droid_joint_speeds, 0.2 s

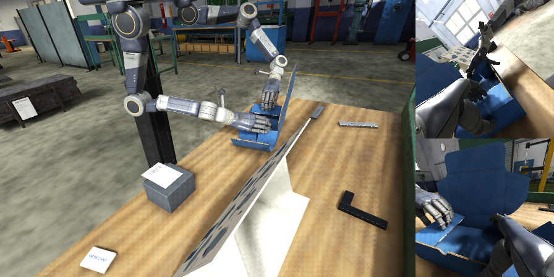R joints -17 -7 9 88 52 -31 -11, 468 -39 57, 18 68 -72, 98 -6 19, 96, tips 15 -34 109, 21 126 111, 4 126 111, -13 127 108, -31 124 84. L joints 30 81 -140 55 4 54 57, 495 131 71, -2 -25 -97, 6 97 -25, 54, tips 15 -12 124, 21 -82 126, 4 -79 124, -12 -81 122, -28 -83 109. Torso joints 676. Base. Camera 639 -867 521, -37 77 -53, 92 39 -8

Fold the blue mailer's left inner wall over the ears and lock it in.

[0.00, 0.00, 0.00, -0.04, 0.05, 0.02, -0.06, 0.00, 0.000, 0.000, 0.000, 0.000, 0.000, 0.000, 0.000, 0.000, 0.000, 0.000, 0.000, 0.000, 0.000, 0.000, 0.000, -0.01, -0.10, 0.07, -0.07, -0.11, -0.01, 0.03, 0.45, 0.000, 0.000, 0.000, 0.000, 0.005, 0.000, 0.000, -0.004, 0.006, 0.000, 0.000, 0.000, 0.000, 0.000, 0.000, 0.011, 0.000, 0.000, 0.00]
